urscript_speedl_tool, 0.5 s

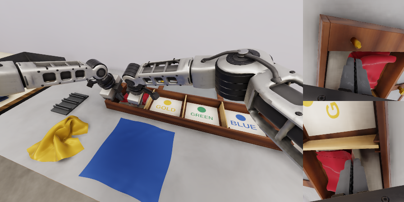R -56 381 449, 2 91 41, -28 40 -87, 2. L -157 382 481, 22 91 35, 28 -40 87, 2. Base. Head 0 40. Camera 429, 0 64 77, 100 0 0

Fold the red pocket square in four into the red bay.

speedl(in_tool([0.001, 0.020, 0.015, -0.04, 0.00, 0.01]), a=5) # right
rq_move(253) # right
speedl(in_tool([0.001, -0.019, 0.016, 0.05, 0.00, -0.01]), a=5) # left
rq_move(253) # left
set_base([0.000, 0.000, 0.000])
set_head([0.00, 0.00])
